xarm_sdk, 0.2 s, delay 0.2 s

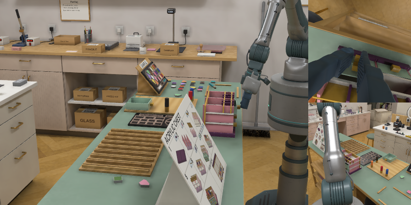R 258 452 950, 20 3 -98, -14 99 0, 13. Base. Camera 72 2250 1522, 31 -90 -30, -95 -33 -1
arm.set_servo_cartesian([258.1, 452.3, 950.0, 180.0, 11.6, -172.2])
arm.set_gripper_position(123)
base.move(0.0, 0.0, 0.0)

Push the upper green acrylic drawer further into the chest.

arm.set_servo_cartesian([271.0, 453.9, 950.2, 179.9, 11.8, -172.2])
base.move(-0.1, -0.1, 0.0)
